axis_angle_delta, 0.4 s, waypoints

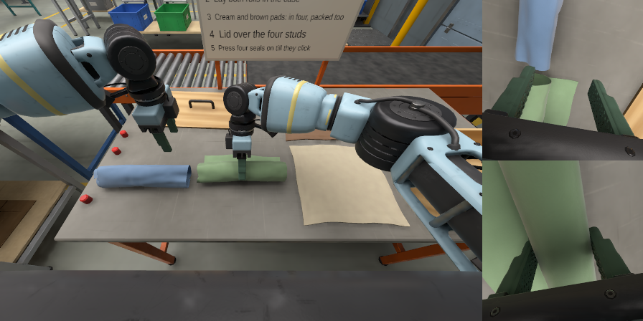R 492 -3 39, -39 -1 -92, -92 1 39, 56. L 526 192 143, 1 0 -100, 100 0 1, 61. Base. Head 0 53. Camera 197 0 477, 60 0 -80, 0 -100 0

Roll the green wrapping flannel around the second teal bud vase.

right position: 0.1 0.0 -0.2; rotation: 0.01 1.00 0.00 11.4; gripper: 5.0
left position: 0.0 0.0 0.1; rotation: -0.42 0.90 0.08 0.4
base: 0.0 0.0 0.0
head: -0.4 0.0
